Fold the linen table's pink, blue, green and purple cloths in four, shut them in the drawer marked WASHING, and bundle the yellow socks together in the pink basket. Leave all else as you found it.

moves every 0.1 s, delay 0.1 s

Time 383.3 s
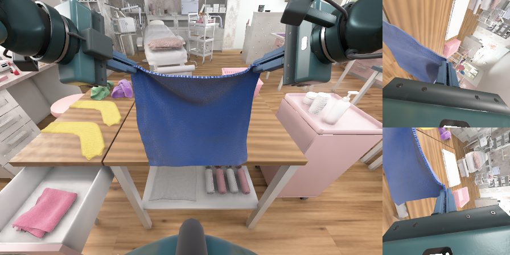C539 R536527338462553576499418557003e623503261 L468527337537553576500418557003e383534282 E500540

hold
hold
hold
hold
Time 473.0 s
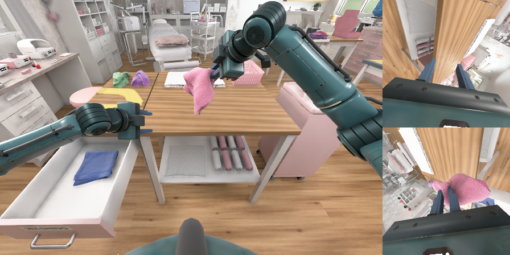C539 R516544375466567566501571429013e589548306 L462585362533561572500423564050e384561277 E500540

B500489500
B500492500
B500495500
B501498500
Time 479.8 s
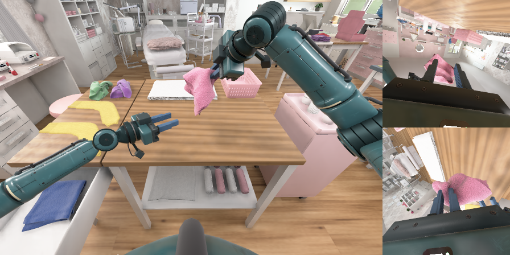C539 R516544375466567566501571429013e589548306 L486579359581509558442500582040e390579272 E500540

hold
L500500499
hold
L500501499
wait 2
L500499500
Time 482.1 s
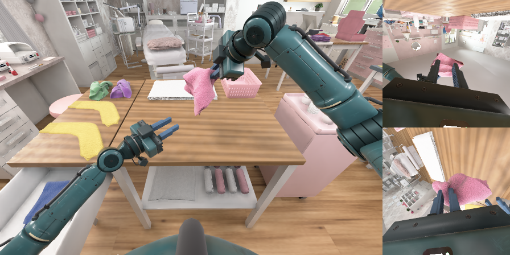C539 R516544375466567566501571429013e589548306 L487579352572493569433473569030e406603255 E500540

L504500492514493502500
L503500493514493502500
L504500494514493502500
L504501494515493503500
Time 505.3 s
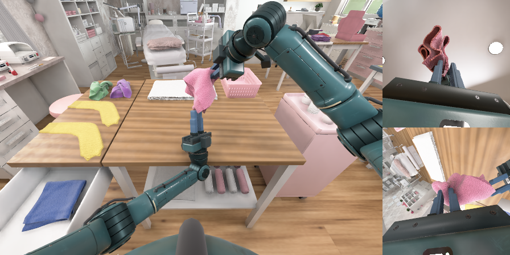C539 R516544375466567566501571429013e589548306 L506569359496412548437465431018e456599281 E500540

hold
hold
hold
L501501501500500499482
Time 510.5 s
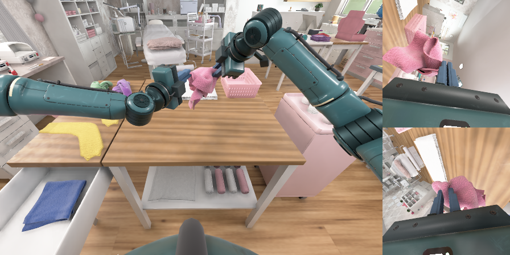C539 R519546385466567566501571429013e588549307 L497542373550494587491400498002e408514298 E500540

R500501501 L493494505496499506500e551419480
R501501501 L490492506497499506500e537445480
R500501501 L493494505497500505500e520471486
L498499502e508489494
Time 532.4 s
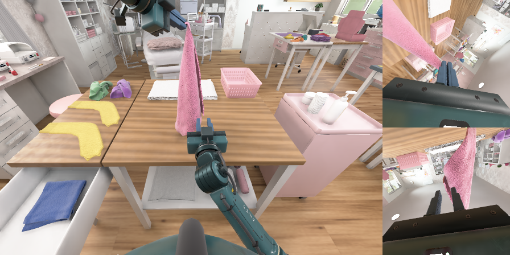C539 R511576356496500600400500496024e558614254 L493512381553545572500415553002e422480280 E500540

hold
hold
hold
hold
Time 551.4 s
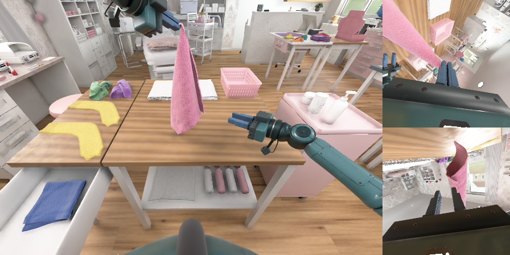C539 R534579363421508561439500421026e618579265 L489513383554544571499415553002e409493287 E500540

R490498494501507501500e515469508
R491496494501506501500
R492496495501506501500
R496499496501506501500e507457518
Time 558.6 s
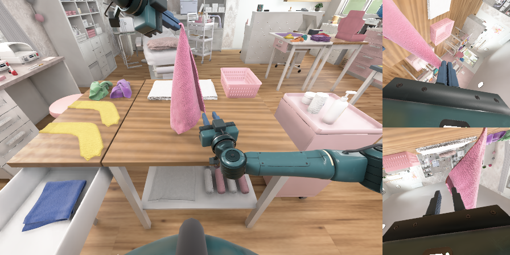C539 R515576364479500598402503479026e599562297 L489513383554544571499415553002e409493287 E500540

R503501504502500492500
R502501507502500492500
R500500510501500493500
R498500513
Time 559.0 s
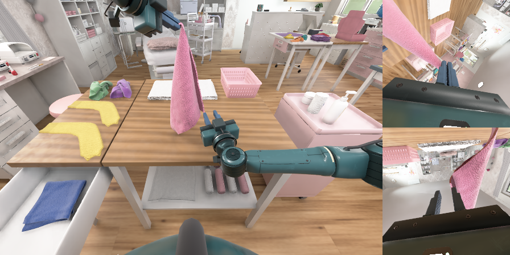C539 R516577366479500598403514480026e599560298 L489513383554544571499415553002e409493287 E500540

R497500515500500499500
R498500515
R497500515
R497500512
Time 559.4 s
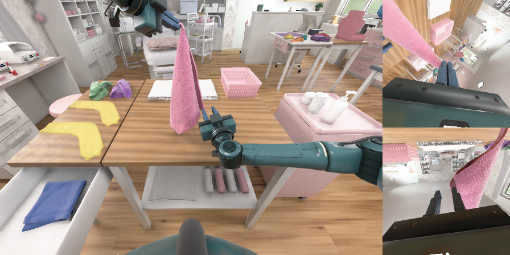C539 R514577373479500598403515480026e597560300 L489513383554544571499415553002e409493287 E500540

R498499508
R500499504
R500500501
hold
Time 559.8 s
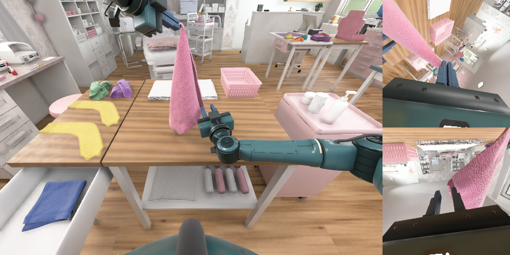C539 R514576375479500598403515480026e596560300 L489513383554544571499415553002e409493287 E500540

hold
hold
hold
hold
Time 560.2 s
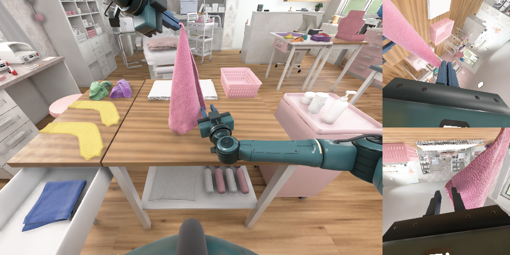C539 R514577375479500598403515480026e596560300 L489513383554544571499415553002e409493287 E500540

hold
hold
hold
hold
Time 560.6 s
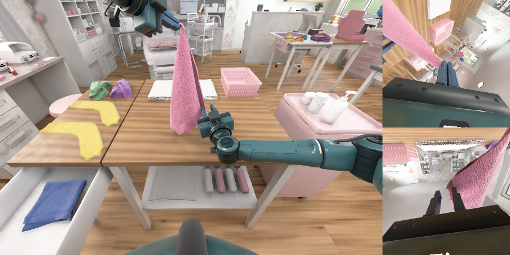C539 R514577375479500598403515479026e596560300 L489513383554544571499415553002e409493287 E500540

hold
hold
hold
hold
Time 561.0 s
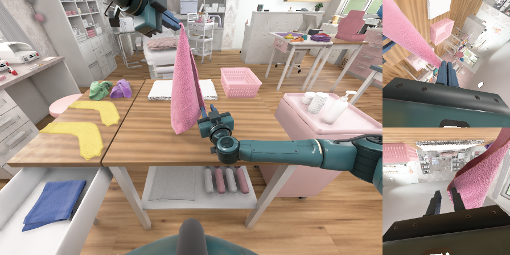C539 R514577375479500598403515479026e596560300 L489513383554544571499415553002e409493287 E500540

hold
hold
hold
hold
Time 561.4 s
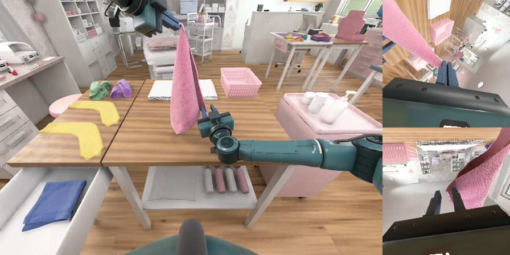C539 R514577375479500598403515480026e596560300 L489513383554544571499415553002e409493287 E500540

hold
hold
hold
hold
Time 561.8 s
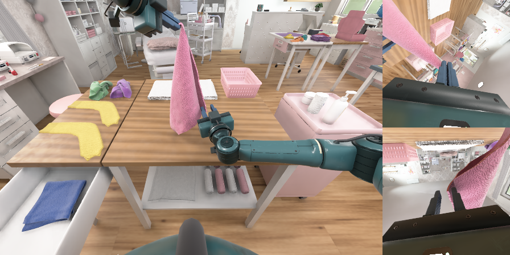C539 R514577375479500598403515480026e596560300 L489513383554544571499415553002e409493287 E500540

hold
hold
hold
hold
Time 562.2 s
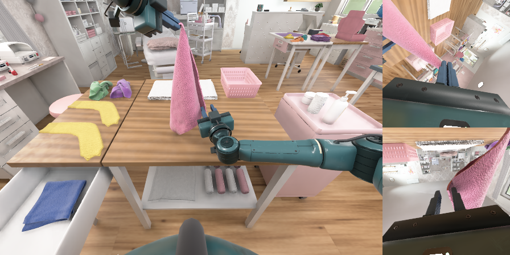C539 R514577375479500598403515480026e596560300 L489513383554544571499415553002e409493287 E500540

hold
hold
hold
hold
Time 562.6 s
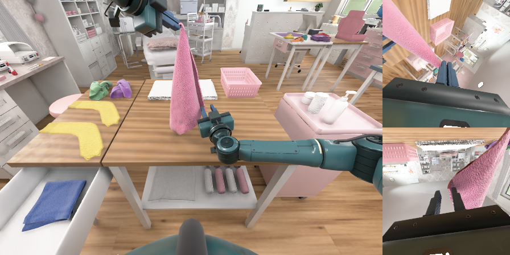C539 R514577375479500598403515480026e596560300 L489513383554544571499415553002e409493287 E500540

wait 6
R500500502
R500500505
R500500504
hold
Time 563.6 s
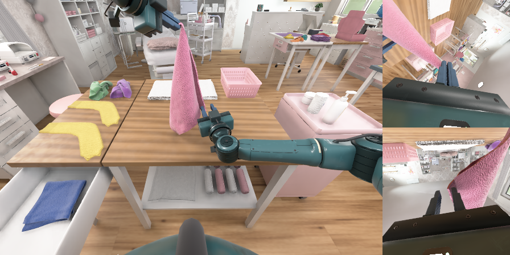C539 R514577376479500598403515480026e595560301 L489513383554544571499415553002e409493287 E500540

R500500500
R500500500500500499500
hold
hold
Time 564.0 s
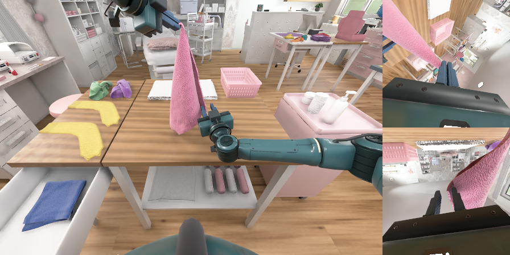C539 R514577376479500598403516480026e595559301 L489513383554544571499415553002e409493287 E500540

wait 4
R500500500500500500474
hold
hold
hold
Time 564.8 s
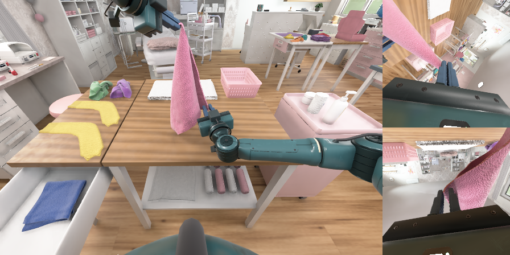C539 R514577376479500598403516480004e595559301 L489513383554544571499415553002e409493287 E500540

hold
hold
hold
hold
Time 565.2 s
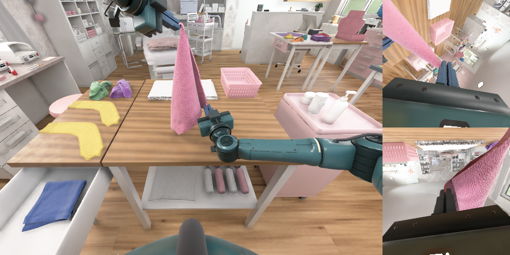C539 R514577376479500598403516480003e595559301 L489513383554544571499415553002e409493287 E500540

hold
hold
hold
hold
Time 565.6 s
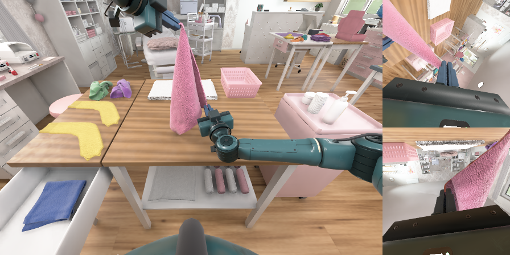C539 R514577376479500598403516480003e595559301 L489513383554544571499415553002e409493287 E500540

hold
hold
hold
hold
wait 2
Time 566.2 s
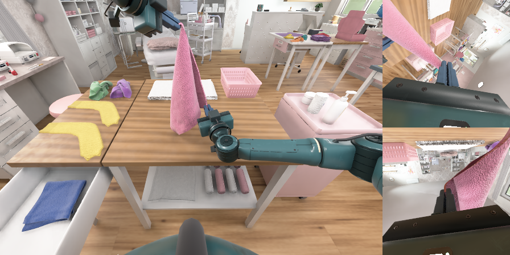C539 R514577376479500598403516480003e595559301 L489513383554544571499415553002e409493287 E500540

hold
hold
hold
hold
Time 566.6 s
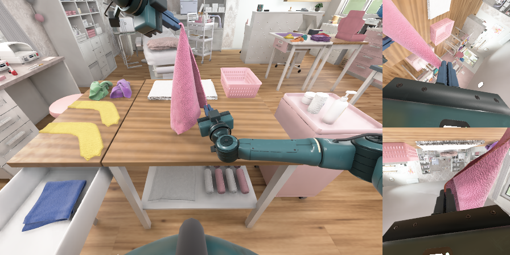C539 R514577376479500598403516480003e595559301 L489513383554544571499415553002e409493287 E500540

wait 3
R502500501499498499500
R504499502498495497500
R505497503498492494500 L500500500500500501500
R506496504497491492500 L499501500500499501500
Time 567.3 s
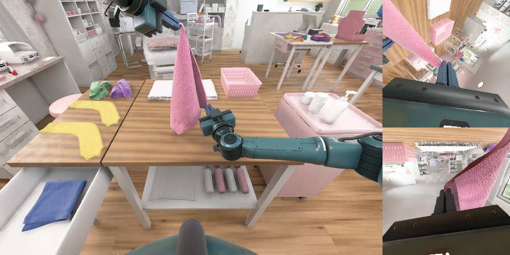C539 R515576377473503596406520473003e599557299 L489513383554545571500415553002e409493287 E500540

R507496504496490492500 L498501499
R507496504496490492500e516476494 L498502499
R505495503497489492500e510467498 L498502500499499501500
R505493503497489492500e505451502 L497502500
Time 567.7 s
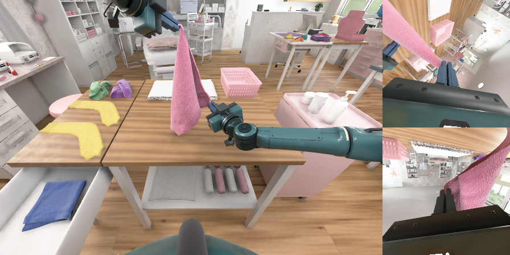C539 R517574379460511591414530458003e605546298 L488514382553546572500416554002e409493287 E500540

R507492503496490492500e501447500 L497501499
R508491502496491491500e502455496 L496502499
R507493501496491491500e502466494 L496504499500499500500
R507491502496490492500e502470493 L496503499500499501500
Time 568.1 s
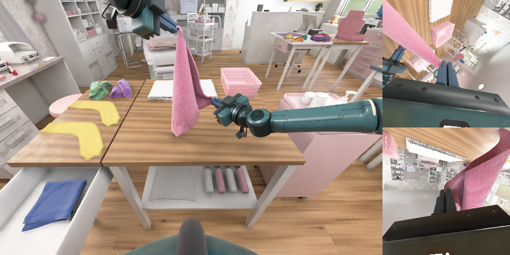C539 R521571379449521584425537445003e606527296 L487515382552546572500416554002e409493286 E500540

R506491501496490492500e501474493 L496503499
R506490500497490492500e500476493 L496504499
R506490500497490492500e499478493 L496505499500499500500
R506489501496490492500e498480494 L495504499
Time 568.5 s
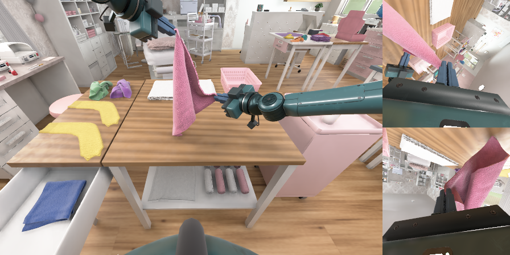C539 R523567380441531574439542433003e606517293 L485516382551546572500416554002e408493285 E500540

R506489500496490492500 L495504498499499501500
R505490500497491491500 L495504498
R506490500500493490500 L495505498500499501500
R505488500502496489500 L494505498500498501500
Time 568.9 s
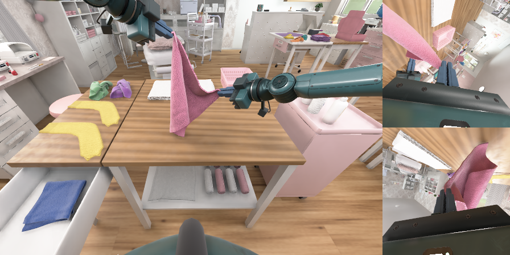C539 R526563380437542565454547425003e605510291 L483518381550548573500416555002e406492284 E500540

R505486499504498488500 L493506498499497502500
R505486498505499488500 L493506497499497502500
R504489498504500491500 L495506497
R503492498503500494500 L496504498500499501500
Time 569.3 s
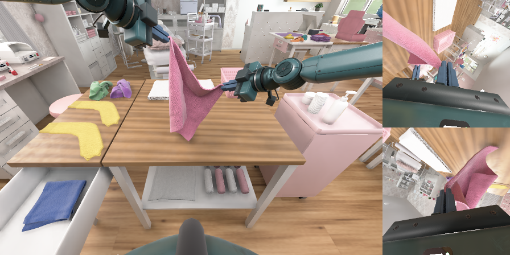C539 R528557379443547567464558427003e600499288 L480520380546549574500417555002e406491282 E500540

R502493498502499495500 L496504498500499501500
R502493499502499495500 L497503498500499501500
R502492499503500494500 L497504498499499501500
R503491498503500493500 L495506497499498501500e495502500
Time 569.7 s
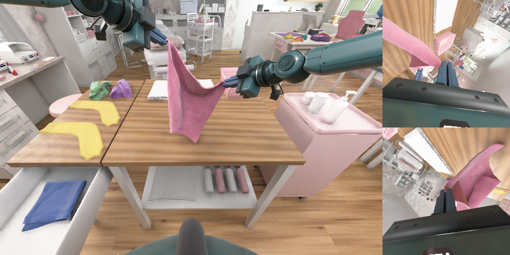C539 R529554379446549568469563429003e598494286 L479522379544550574500417556002e405490281 E500540

R503488497504500492500 L493507496500498501500e492505499
R504486496504501491500e503493492 L492508496500498501500e491507499
R505481495506501488500e506493489 L490509495499498502500e490507499
R508474494508501485500e508494486 L489511494499498502500e490506497
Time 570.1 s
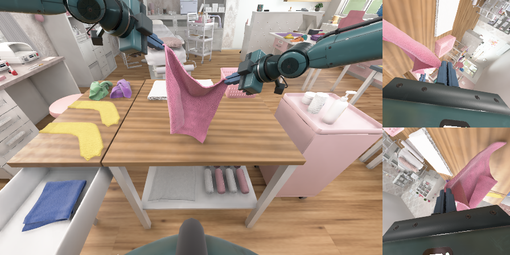C539 R530551377450552569477568431003e598492283 L475526377541551576500417556002e402493281 E500540

R508471494509501485500e509495486 L488512493499497502500e489507496
R506475493507500487500e508497489 L487512492499497502500e488509497
R505478494505499488500e507498491 L487513493499497502500
R505479494505499488500e506498492 L488513493
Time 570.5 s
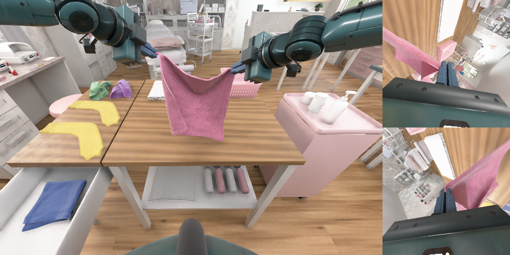C539 R533539374461553575492579439003e602490278 L470531374536553576500418557002e397496279 E500540

R504484494504499491500e505499494 L491510494500498501500
R503489496503500494500e503500496 L493507497
R501495499501500497500 L497503499500499501500
R500498500
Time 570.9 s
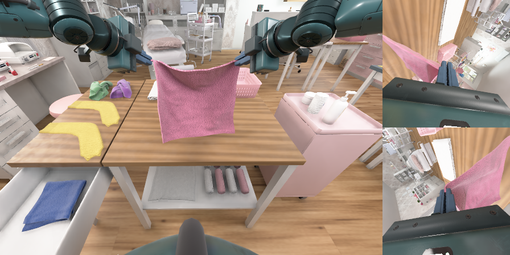C539 R534534372466554577500582443003e603489276 L467534372534554577500418557002e395497278 E500540

hold
hold
hold
hold
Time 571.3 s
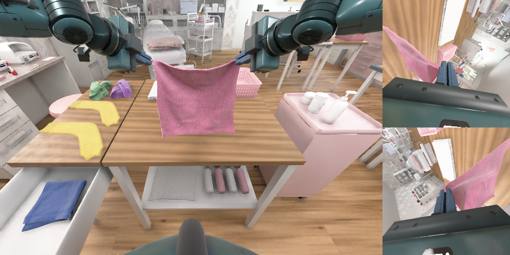C539 R534534372465554577500582443003e603489276 L467534372534554577500418557002e395497277 E500540

hold
hold
hold
hold
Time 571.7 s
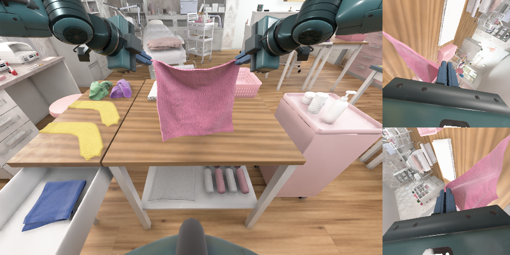C539 R534534372465554577500582443003e603489276 L467534372534554577500418557002e395497277 E500540

hold
hold
hold
hold
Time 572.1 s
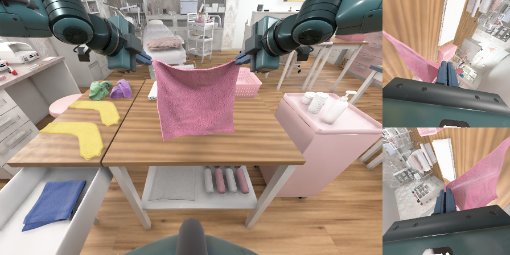C539 R534534372465554577500582443003e603489276 L467534372534554577500418557002e395497278 E500540

hold
hold
hold
hold
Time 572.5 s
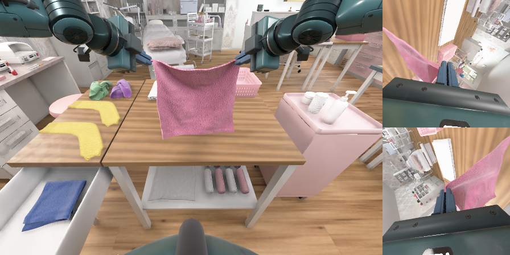C539 R534534372465554577500582443003e603489276 L467534372534554577500418557002e395497278 E500540

hold
hold
hold
hold
